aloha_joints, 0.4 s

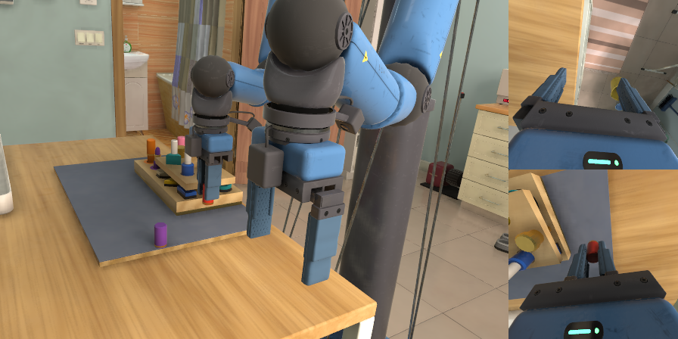R joints -35 9 92 0 -102 35, 406 3 90, 0 0 -100, 0 100 0, 21. L joints 23 21 91 1 -113 -23, 505 385 185, 0 0 -100, 0 100 0, 94. Torso joints 793. Base. Camera 761 705 409, -52 -79 -32, -85 53 7
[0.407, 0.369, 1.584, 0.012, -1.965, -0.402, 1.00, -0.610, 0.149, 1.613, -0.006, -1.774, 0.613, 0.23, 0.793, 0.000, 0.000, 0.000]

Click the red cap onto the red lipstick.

[0.408, 0.369, 1.585, 0.012, -1.966, -0.403, 1.00, -0.494, 0.022, 1.981, -0.012, -1.975, 0.493, 0.14, 0.793, 0.000, 0.000, 0.000]
